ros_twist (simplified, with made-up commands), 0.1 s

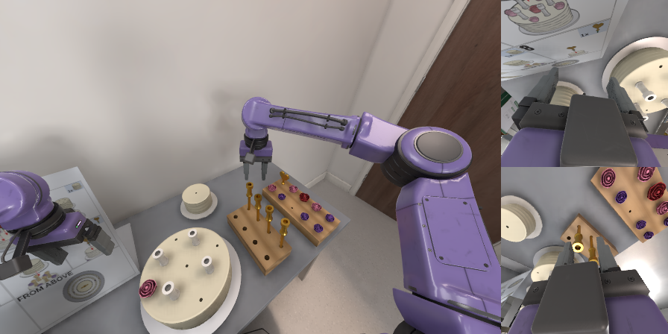R 540 -123 213, 0 0 -100, -23 -97 0, 45. L 399 339 172, 0 0 -100, 0 -100 0, 94. Base. Camera 134 -18 591, 76 -17 -63, -21 -98 0

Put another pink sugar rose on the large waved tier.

right_twist: {linear: {x: 0.099, y: -0.143, z: -0.153}, angular: {x: 0.06, y: 0.04, z: -0.06}}
right_gripper: {position: 0.045}
left_twist: {linear: {x: 0.000, y: 0.000, z: 0.000}, angular: {x: 0.00, y: 0.00, z: 0.00}}
left_gripper: {position: 0.094}
cmd_vel: {linear: {x: 0.000, y: 0.000}, angular: {z: 0.00}}
